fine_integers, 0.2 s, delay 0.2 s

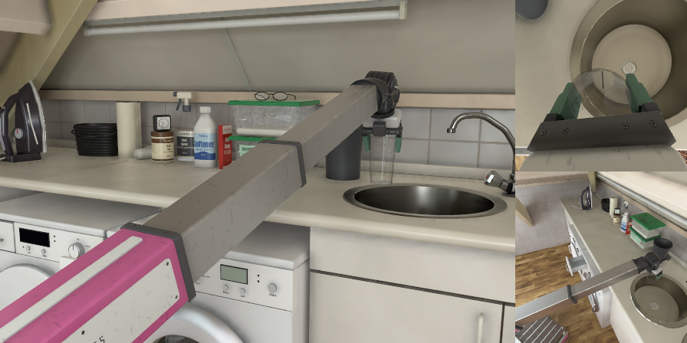R 920 -806 1105, 40 -22 -89, -47 -88 1, 73. Camera -503 -307 1281, 98 -10 -17, -10 -99 0
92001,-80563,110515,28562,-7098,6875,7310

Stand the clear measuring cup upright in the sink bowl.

93122,-86662,103659,28499,-7296,6841,6741
